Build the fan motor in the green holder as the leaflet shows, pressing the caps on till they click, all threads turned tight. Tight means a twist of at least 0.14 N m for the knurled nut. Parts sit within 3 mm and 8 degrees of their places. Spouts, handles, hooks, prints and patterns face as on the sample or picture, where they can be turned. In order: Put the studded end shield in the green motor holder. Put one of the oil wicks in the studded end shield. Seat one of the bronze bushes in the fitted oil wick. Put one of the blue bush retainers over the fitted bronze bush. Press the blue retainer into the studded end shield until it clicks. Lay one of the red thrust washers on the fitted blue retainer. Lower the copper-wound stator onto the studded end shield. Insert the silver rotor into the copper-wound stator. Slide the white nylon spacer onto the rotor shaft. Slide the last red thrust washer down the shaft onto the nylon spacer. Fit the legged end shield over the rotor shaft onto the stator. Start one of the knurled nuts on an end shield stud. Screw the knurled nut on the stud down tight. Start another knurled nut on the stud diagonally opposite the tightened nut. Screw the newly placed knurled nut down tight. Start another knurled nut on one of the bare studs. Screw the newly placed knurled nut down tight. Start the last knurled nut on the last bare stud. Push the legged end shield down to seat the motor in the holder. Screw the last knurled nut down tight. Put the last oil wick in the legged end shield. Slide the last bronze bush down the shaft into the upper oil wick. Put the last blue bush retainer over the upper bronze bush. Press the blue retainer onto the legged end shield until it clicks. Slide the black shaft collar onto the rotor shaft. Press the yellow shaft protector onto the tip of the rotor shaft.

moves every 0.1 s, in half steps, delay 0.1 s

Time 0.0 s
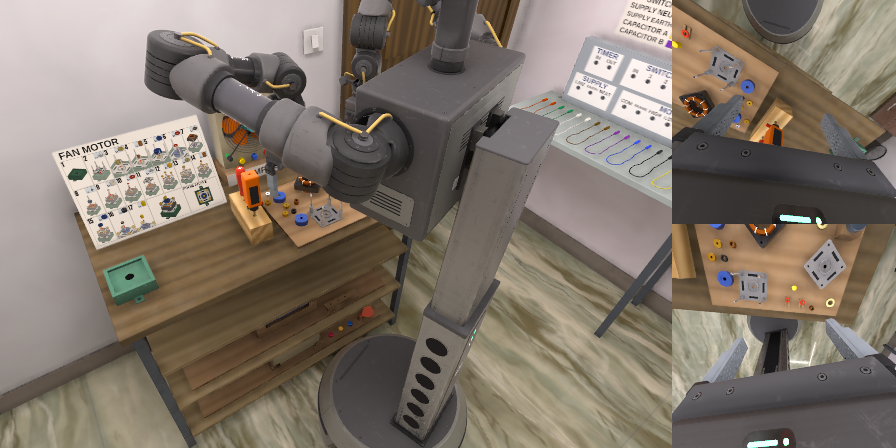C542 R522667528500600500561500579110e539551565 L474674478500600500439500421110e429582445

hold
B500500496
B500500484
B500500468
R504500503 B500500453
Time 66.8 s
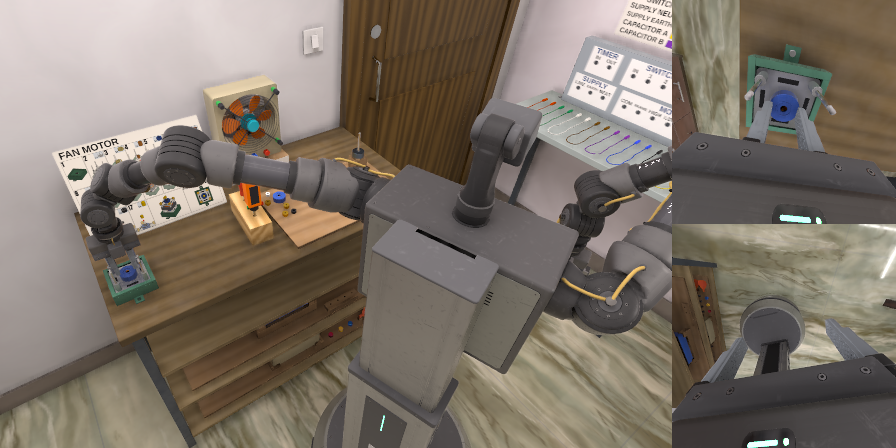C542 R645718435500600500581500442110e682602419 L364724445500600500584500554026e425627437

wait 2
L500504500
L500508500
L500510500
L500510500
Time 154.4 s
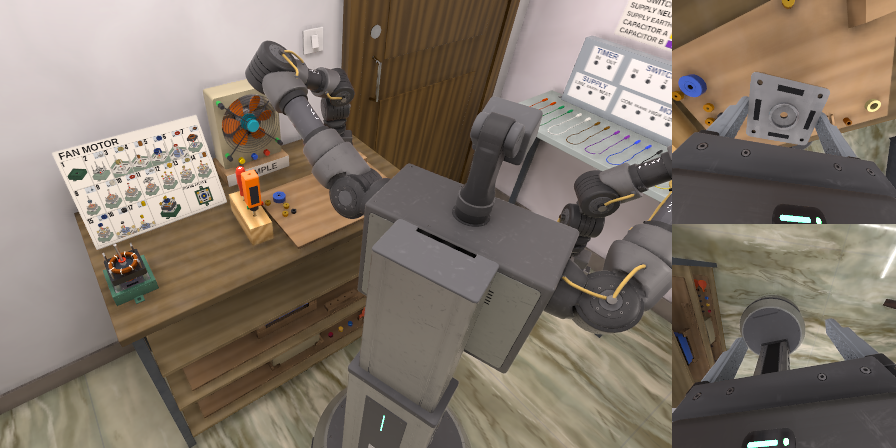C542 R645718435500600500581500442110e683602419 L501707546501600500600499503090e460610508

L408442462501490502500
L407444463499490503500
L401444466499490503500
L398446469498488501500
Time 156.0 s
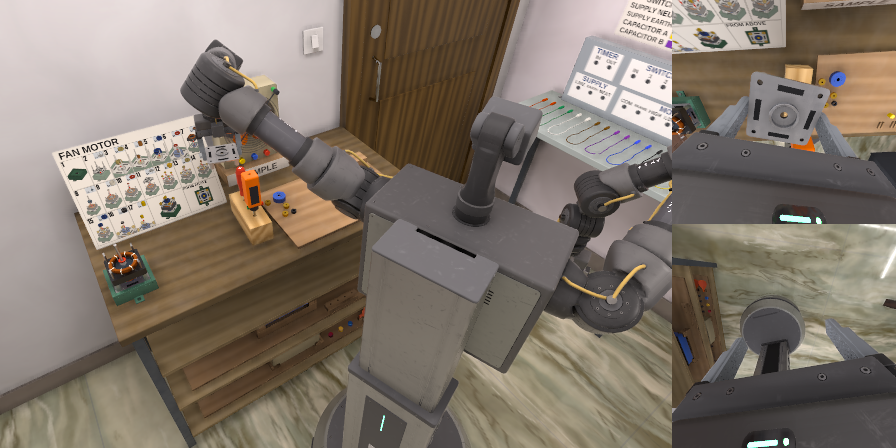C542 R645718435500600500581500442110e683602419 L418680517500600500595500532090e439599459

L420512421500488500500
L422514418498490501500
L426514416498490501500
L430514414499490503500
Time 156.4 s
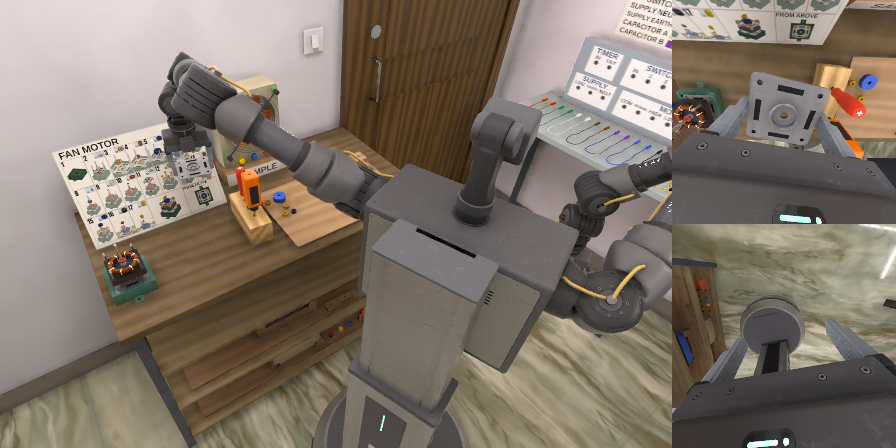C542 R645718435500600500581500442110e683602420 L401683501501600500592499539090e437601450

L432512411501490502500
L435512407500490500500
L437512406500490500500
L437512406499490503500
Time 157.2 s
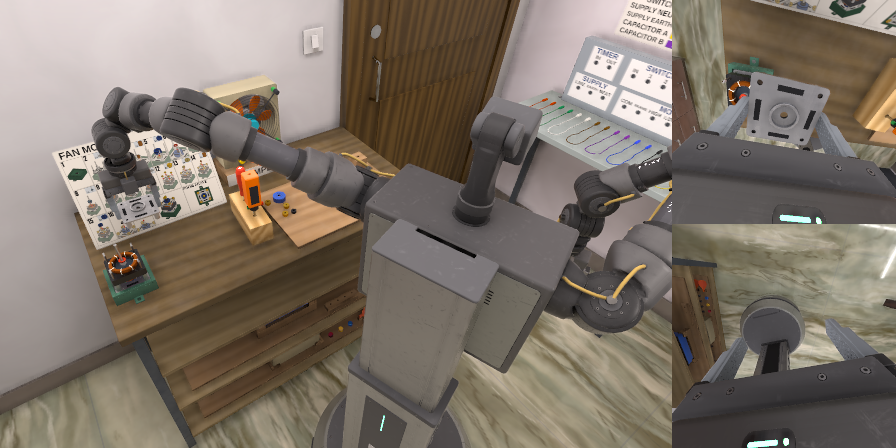C542 R645718435500600500581500442110e683602419 L374689463501600500585499553090e433608439

L458522427
L470522443
L481522465500500500500
L490522483
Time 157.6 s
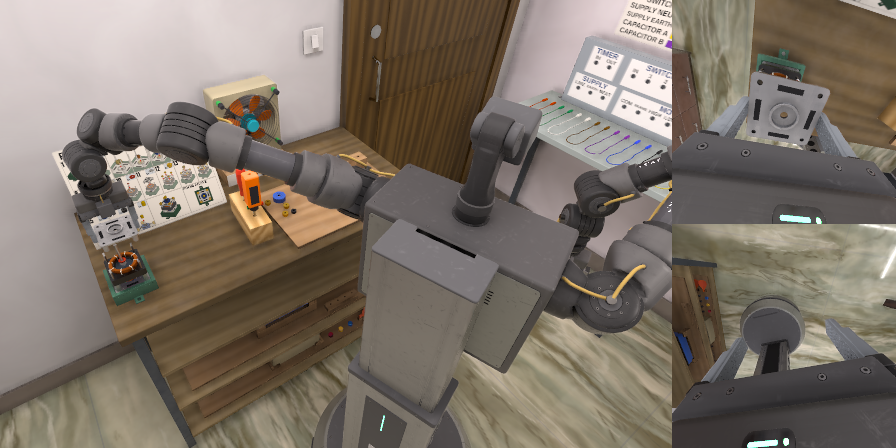C542 R645718435500600500581500442110e683602420 L364695446500600500583500556090e429615437

L496516495
L499508498
L502502499
hold
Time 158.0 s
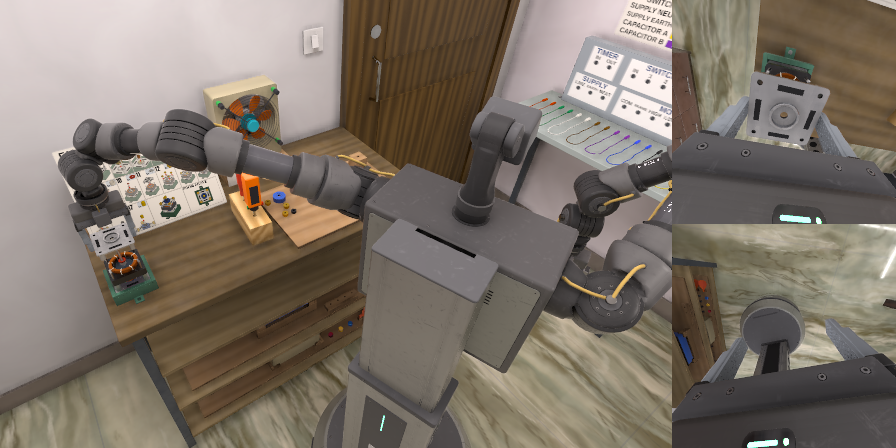C542 R645718435500600500581500442110e683602420 L363698445500600500583500556090e429617436

hold
hold
hold
L500506500
L500516500
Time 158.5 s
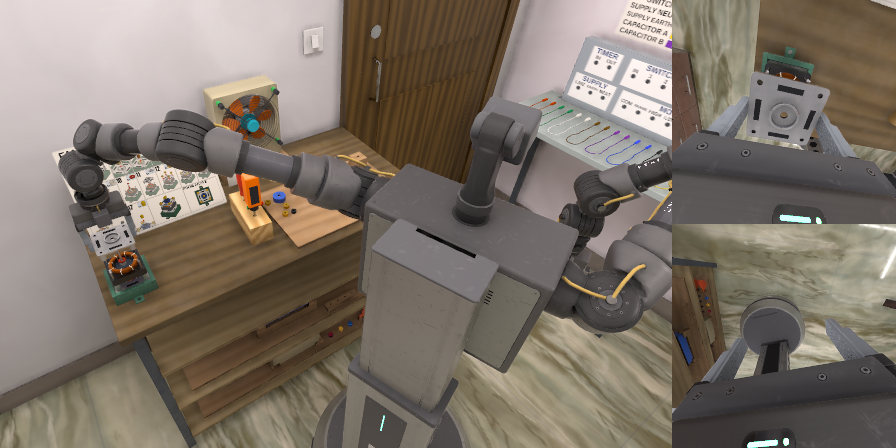C542 R645718435500600500581500442110e682602420 L363698445500600500583500556090e428617436

L502520499
L502520499
L499520498
L500524500
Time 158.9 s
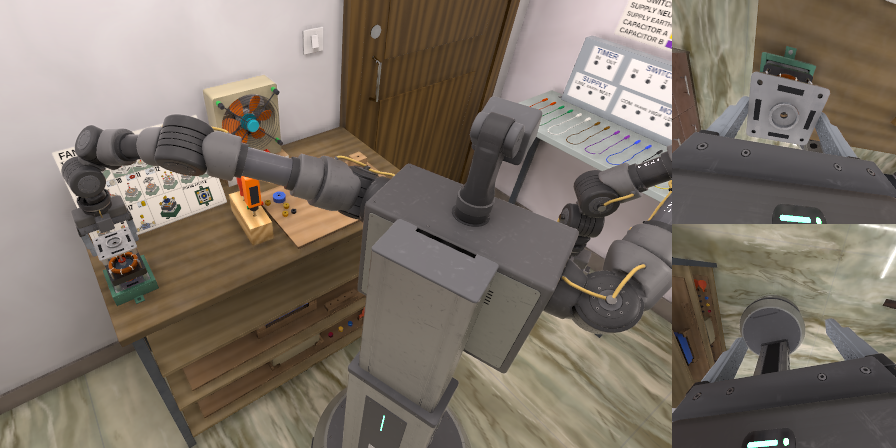C542 R645718435500600500581500442110e682602420 L364702445500600500583500556090e428619435

L500524500
L500522500
L502520499
L502520499
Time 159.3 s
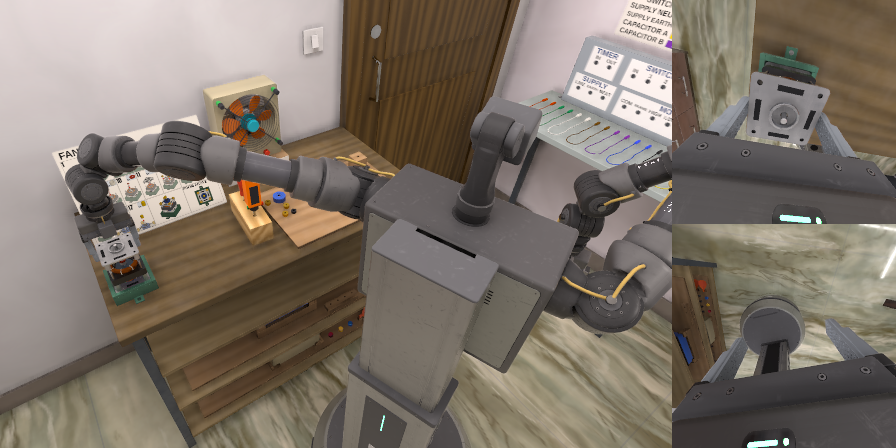C542 R645718435500600500581500442110e683602420 L363708445500600500583500556090e427622434

L500526500
L500534500e491528495
L500530500
L500520500
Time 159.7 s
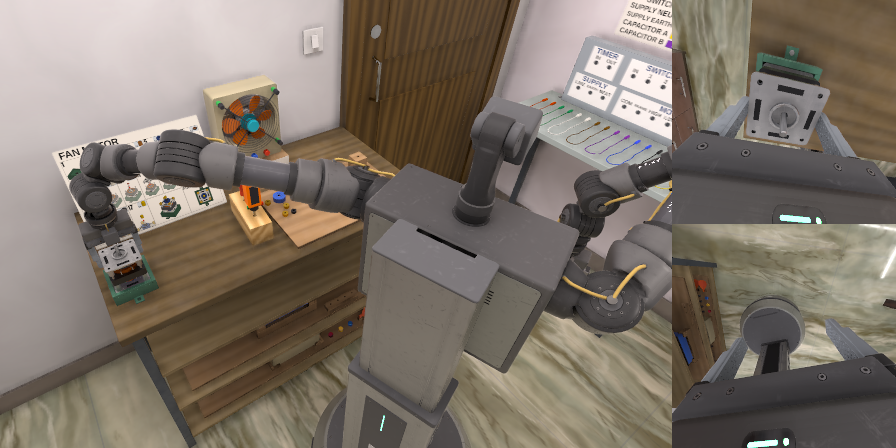C542 R645718435500600500581500442110e683602420 L363714445500600500583500556090e425627433

L502512499
L502506499
hold
L500502500
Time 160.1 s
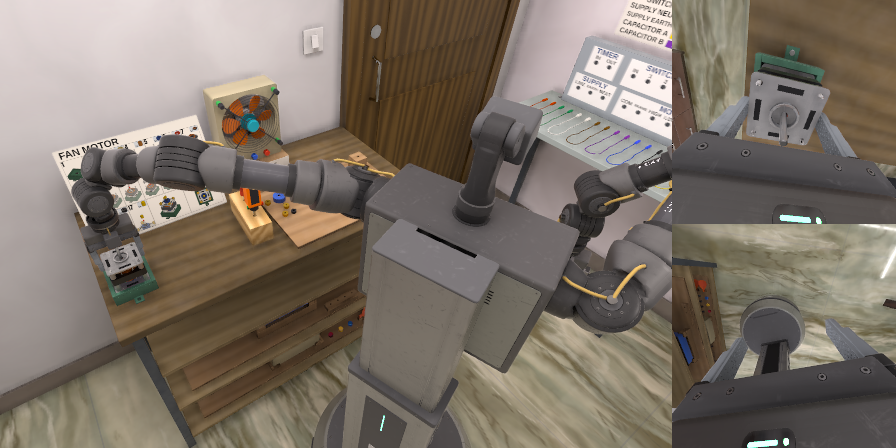C542 R645718435500600500581500442110e683602420 L364716445500600500583500556090e425628433

hold
hold
hold
L500500500498500501512
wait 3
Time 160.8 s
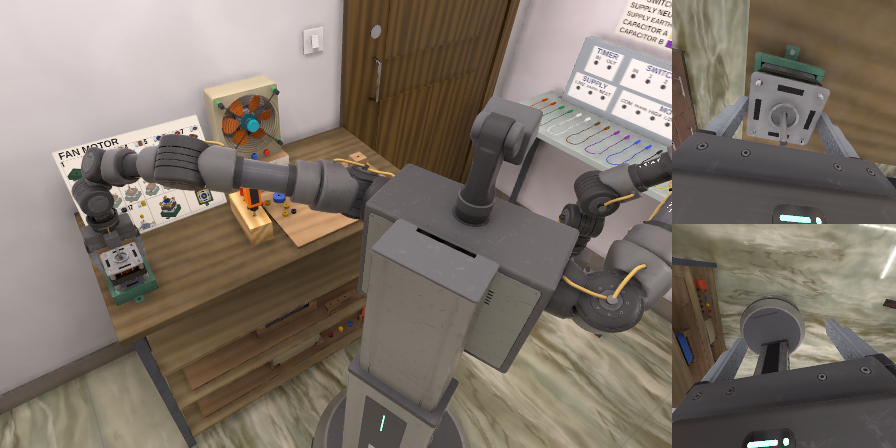C542 R645718435500600500581500442110e683602420 L364716445500600500583500556101e425628433

L500498500
L500488500
L500474500500498500500
L500452500500494500500
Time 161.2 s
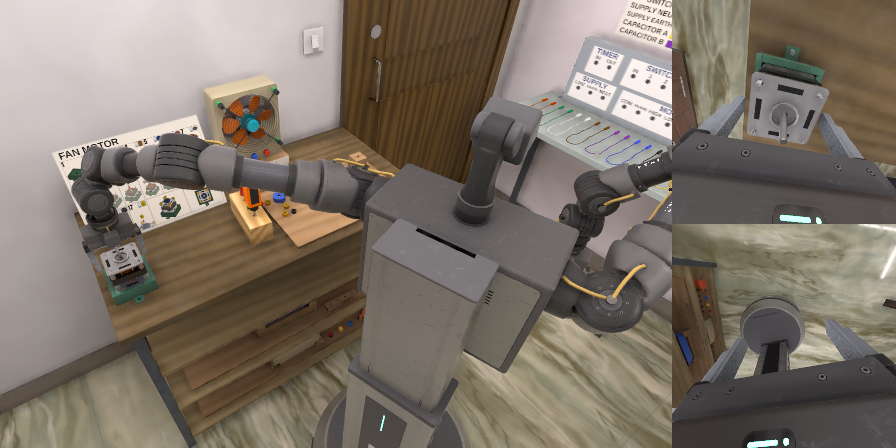C542 R645718435500600500581500442110e683602420 L364714445500600500583500556102e425627433

L502434504500488500500
L508428516502476499500
L516430532502466499500
L524440550500460500500
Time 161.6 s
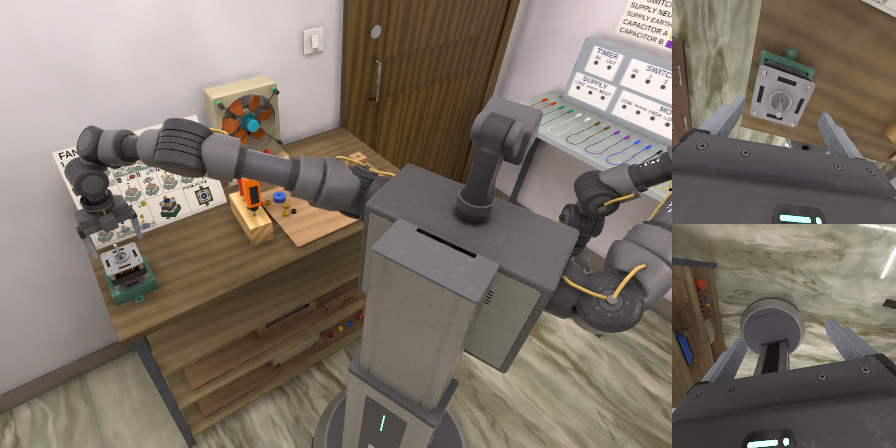C542 R645718435500600500581500442110e682602420 L365699448500600500572500569102e428618436

L530454563500460500500
L536466569500460500500
L539472572500460500460e511474510
L544478572500460500460e513470514
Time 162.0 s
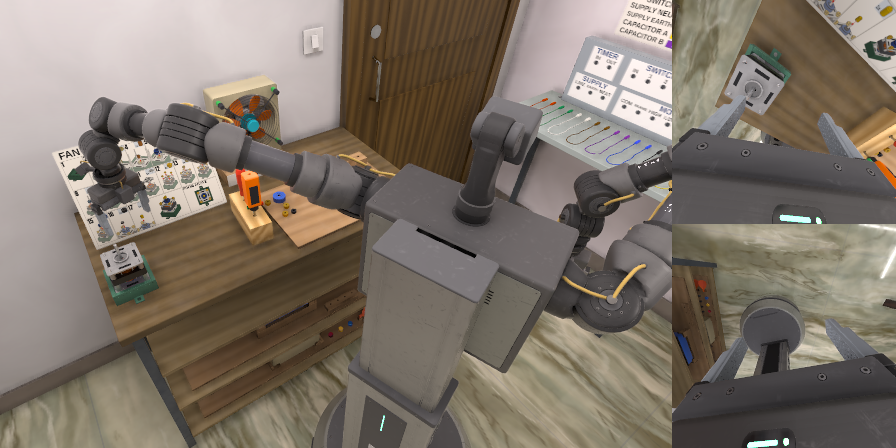C542 R645718435500600500581500442110e682602420 L371692461499600500553500585102e430614437

L546482571502460499460e512472516
L548484572502460499500e512474516
L547484570502460499460e508482516
L550486571502460499465e506486517
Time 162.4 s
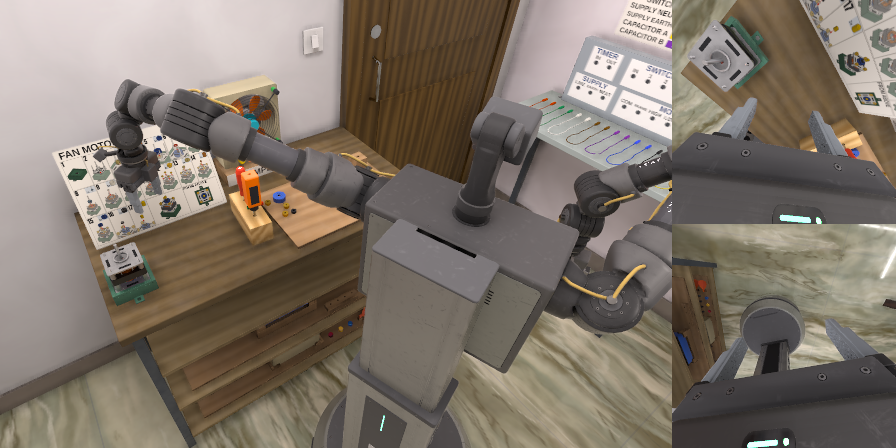C542 R645718435500600500581500442110e682602420 L381688475499600500526501596066e433608440

L550488571502460499500e509484522
L552488570499460498500e510486524
L553490568499460498500e507488528
L555490567502460499500e507488528
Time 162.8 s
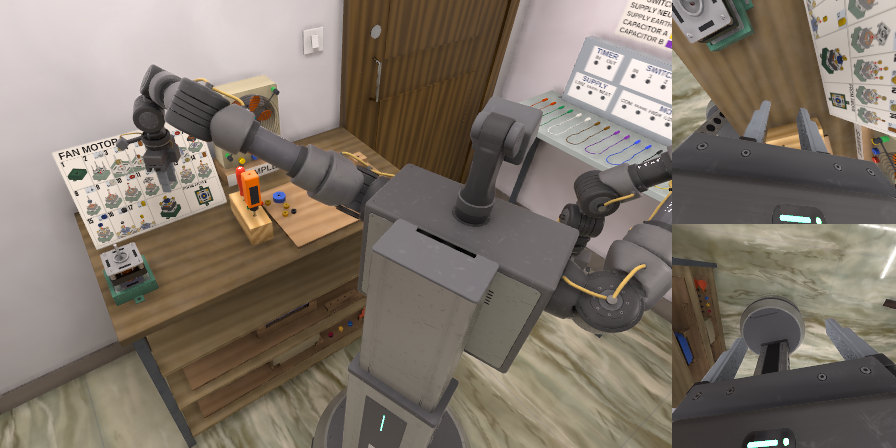C542 R645718435500600500581500442110e682602420 L391685490500600500498500600038e434605445

L556490566502460499500e508490525
L559492563502460499500e510486531
L561492562499458498500e511488532
L561494562499458498500e506496530
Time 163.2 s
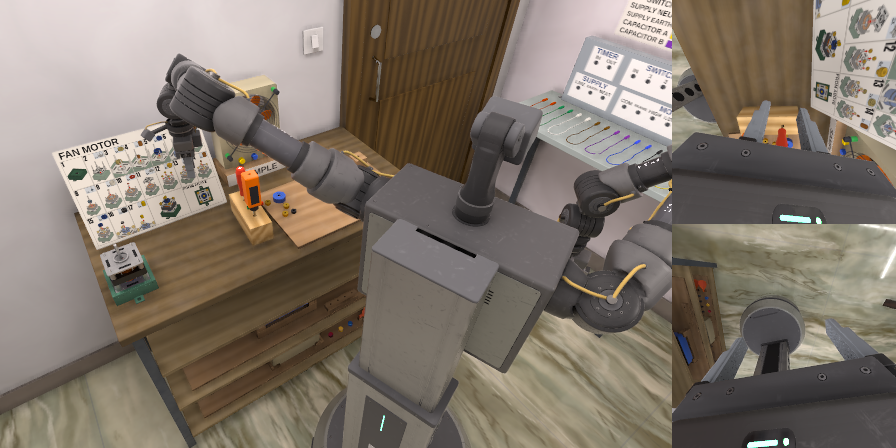C542 R645718435500600500581500442110e682602420 L404683505500600500466500594038e437601453

L563496561502460499500e507496532
L564498558502460499500e510492531
L566500555500460500500
L570502553500460500500e505502533
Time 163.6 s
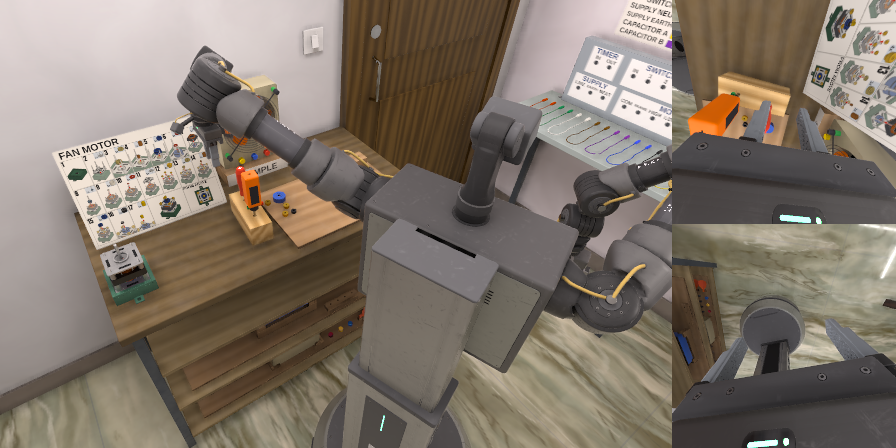C542 R645718435500600500581500442110e682602420 L416683516500600500443500582038e438600458

L570508548500460500500e509498533
L572518543501458497500e505504533
L572526539501460497500
L568540531502460499500e492526529
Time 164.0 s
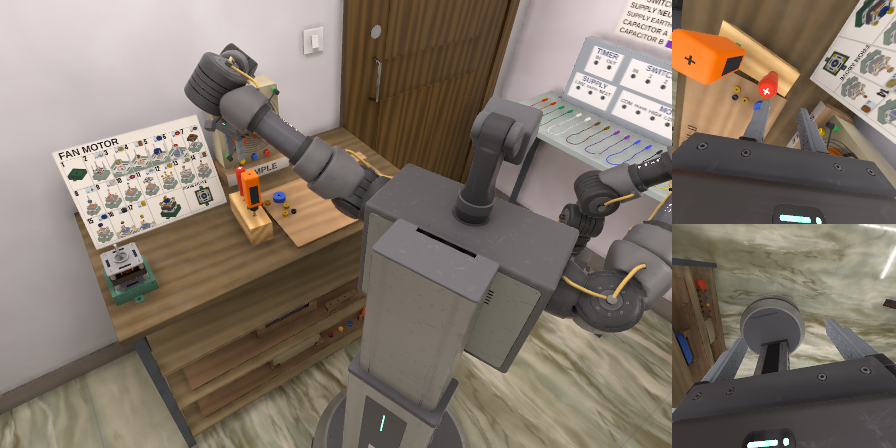C542 R645718435500600500581500442110e682602420 L433686527500600500420500559038e439602466

L561552521500460500500e496520529
L553564512499460498500e491528527
L543572506501460497500e483540524
L532580502502458499500
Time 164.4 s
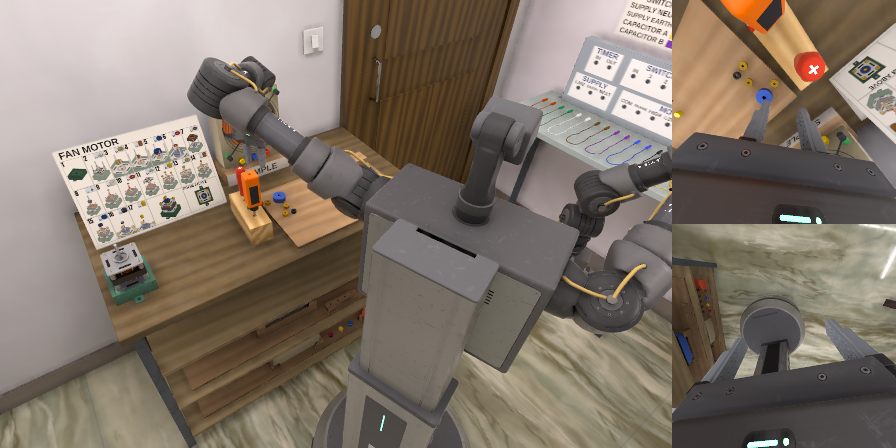C542 R645718435500600500581500442110e682602420 L443697530500600499407500537038e438605471

L522582500500460500500
L514580498500462500500
L510576497500466500500
L505568497500476500500
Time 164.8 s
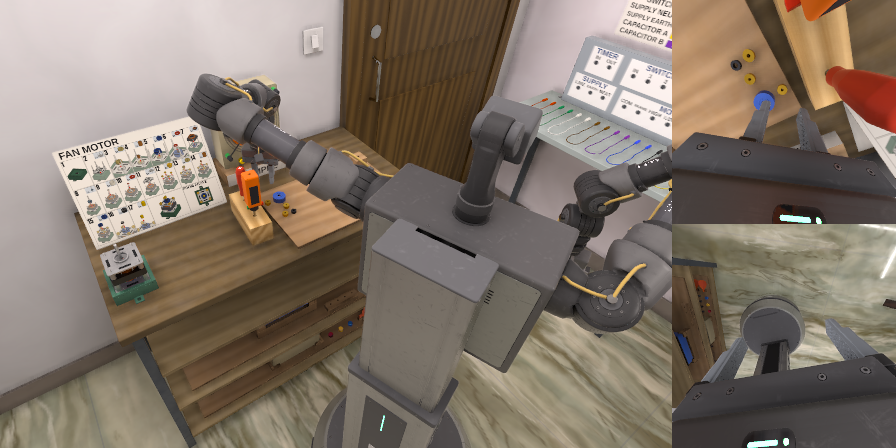C542 R645718435500600500581500442110e683602420 L447714530500600500400500510038e434616476

L502558499500488500500
L502542499500494500500
L500526500
L500512500
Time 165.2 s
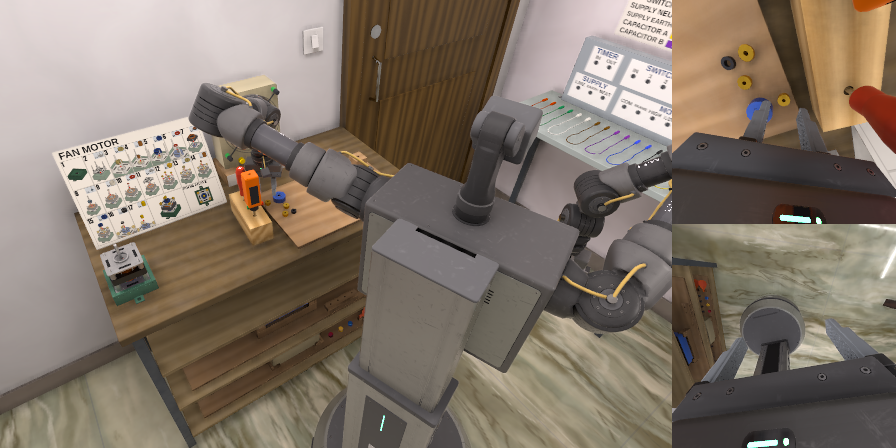C542 R645718435500600500581500442110e683602420 L448725530500600499400500501038e433623479

hold
hold
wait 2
L501506497
L501514497
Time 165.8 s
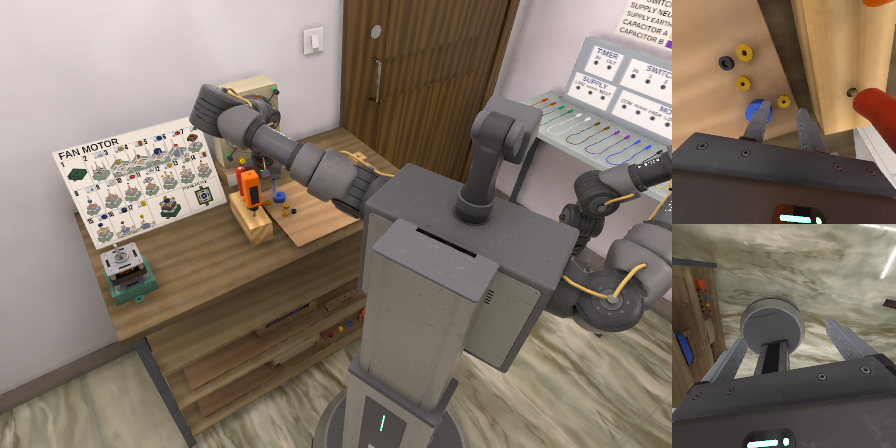C542 R645718435500600500581500442110e683602420 L448726530500600500400500501038e433623480

L501524497
L502530499
L502528499
L500520500
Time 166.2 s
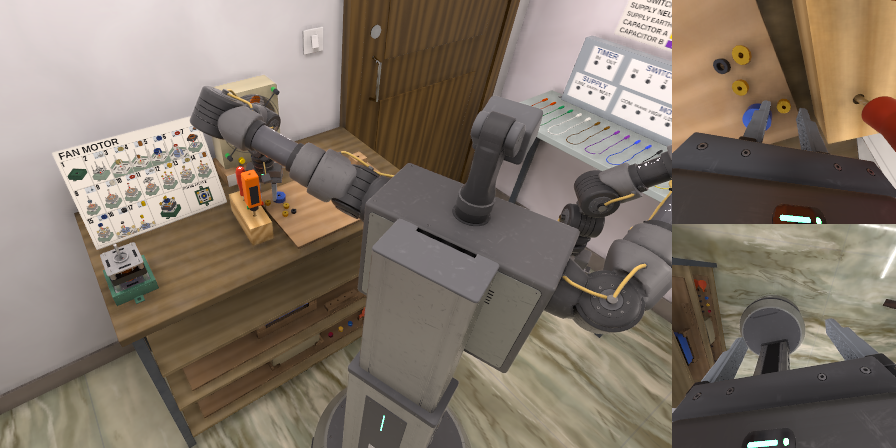C542 R645718435500600500581500442110e683602420 L448730530500600500400500501038e433625481

L500514500
L500510500
L500506500
hold
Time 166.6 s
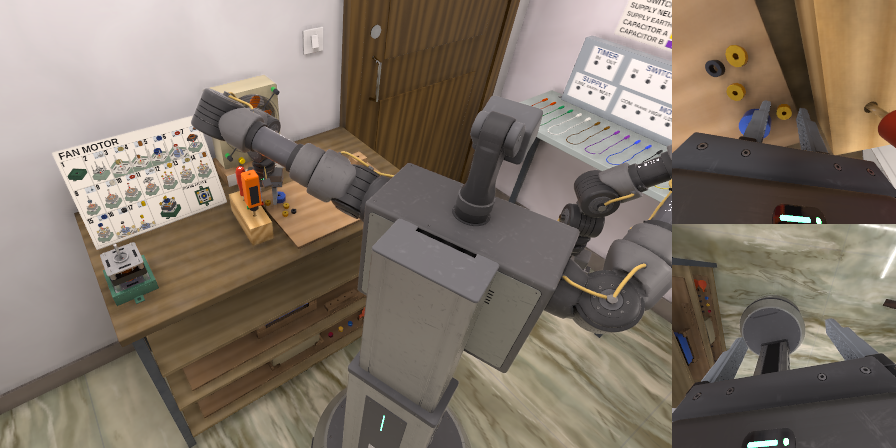C542 R645718435500600500581500442110e683602420 L448734530500600500400500501038e433627483

hold
L499498498500498500472
hold
hold
